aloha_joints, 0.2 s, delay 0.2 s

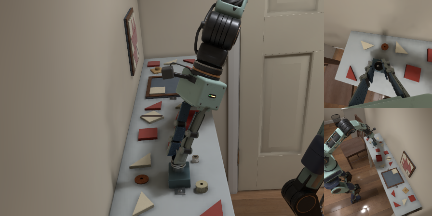R joints 25 48 45 101 -68 31 -129, 650 89 78, 42 7 -90, 14 -99 -1, 27. Torso joints 385. Base. Camera 839 725 518, -22 -87 -44, -95 29 -8
[0.428, 0.830, 0.784, 1.755, -1.182, 0.534, -2.249, 0.19, 0.385, 0.000, 0.000, 0.000]

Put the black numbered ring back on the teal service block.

[0.428, 0.830, 0.781, 1.758, -1.186, 0.530, -2.246, 0.32, 0.385, 0.000, 0.000, 0.000]
